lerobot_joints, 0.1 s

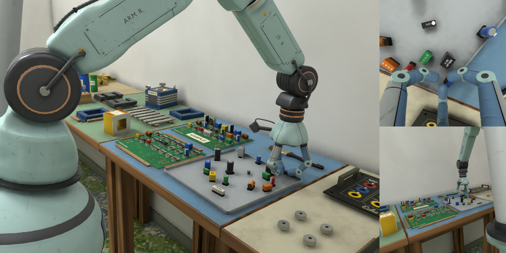R joints 6 39 89 1 42 -15, 524 -58 18, -1 0 -100, 99 15 -1, 17, tips 0 -15 133, 15 9 134, -14 8 133. Torso joints 222. Base. Camera -108 -641 411, 48 82 -31, 87 -49 3
{"j1.pos": 5.9, "j2.pos": 39.1, "j3.pos": 89.4, "j4.pos": 1.2, "j5.pos": 42.2, "j6.pos": -15.1, "grip.pos": 12, "thumb_x.pos": 0.0, "thumb_y.pos": -15.5, "thumb_z.pos": 132.8, "index_x.pos": 14.7, "index_y.pos": 8.6, "index_z.pos": 133.7, "middle_x.pos": -14.5, "middle_y.pos": 8.5, "middle_z.pos": 133.3, "t1.pos": 222.0, "forward.pos": 0.0, "left.pos": 0.0, "turn_left.pos": 0.0}

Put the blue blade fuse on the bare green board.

{"j1.pos": 5.9, "j2.pos": 39.1, "j3.pos": 89.4, "j4.pos": 1.2, "j5.pos": 42.2, "j6.pos": -15.1, "grip.pos": 1, "thumb_x.pos": 0.0, "thumb_y.pos": -16.1, "thumb_z.pos": 132.4, "index_x.pos": 10.7, "index_y.pos": 7.4, "index_z.pos": 131.5, "middle_x.pos": -11.5, "middle_y.pos": 7.7, "middle_z.pos": 131.6, "t1.pos": 222.0, "forward.pos": 0.0, "left.pos": 0.0, "turn_left.pos": 0.0}
